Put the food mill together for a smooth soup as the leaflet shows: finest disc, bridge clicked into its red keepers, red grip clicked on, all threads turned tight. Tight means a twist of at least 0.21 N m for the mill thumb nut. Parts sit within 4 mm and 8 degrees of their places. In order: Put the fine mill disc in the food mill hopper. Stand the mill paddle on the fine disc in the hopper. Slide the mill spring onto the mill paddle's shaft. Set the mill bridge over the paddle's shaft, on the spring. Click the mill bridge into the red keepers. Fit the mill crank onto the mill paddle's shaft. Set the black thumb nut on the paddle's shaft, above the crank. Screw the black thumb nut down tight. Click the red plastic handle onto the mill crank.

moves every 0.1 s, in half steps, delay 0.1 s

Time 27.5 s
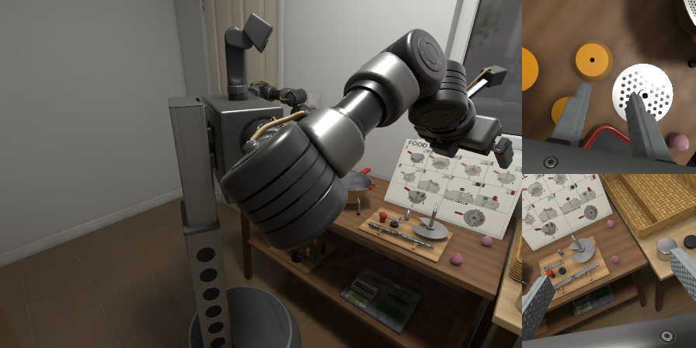C524 R607547371569557545550508414110e509530309 L569614564535592486464500407035e500542614

R573580551532510528500e615564505
R572586565528508530500e621560516
R571590582522508533500e630552528
R566592594516506535500
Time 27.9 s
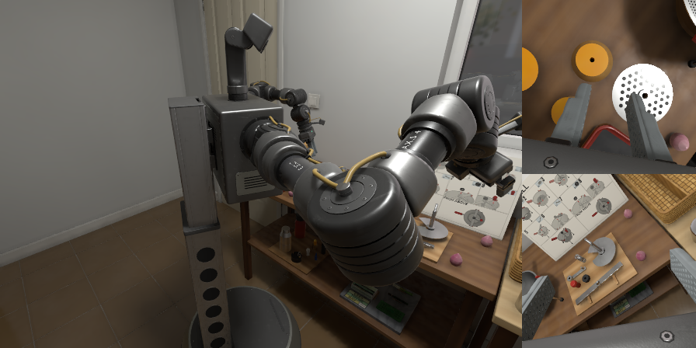C524 R624565385558561554539538416110e538545311 L569614564535593486464500407035e500542614

R559594604510506533500e632536554 Le500500498
R549594613504506534500e628528564
R542588616498506530500e625514576
R534584616492504527500e620504588 Le500500500
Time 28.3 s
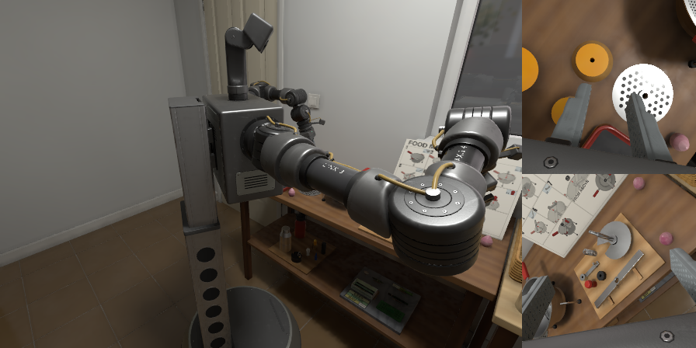C524 R635584407545570555525550417110e565551324 L569614564535593486464500407035e500542614

R527580612485504523500e612494597 Le500502500
R521572607481506519500e603484604
R518562593477506514500e591476610
R515554583472506508500e579466609
